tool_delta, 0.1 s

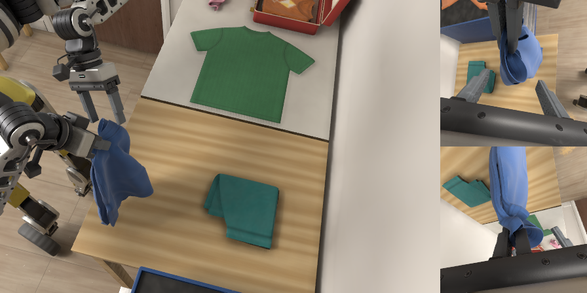R -208 694 395, 41 85 34, -84 21 50, 8. L -208 693 463, 24 80 -55, -82 47 32, 80. Base. Camera 1836, 7 86 50, 100 -8 0

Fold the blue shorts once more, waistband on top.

R500500499500500500499 L501500523500500500500
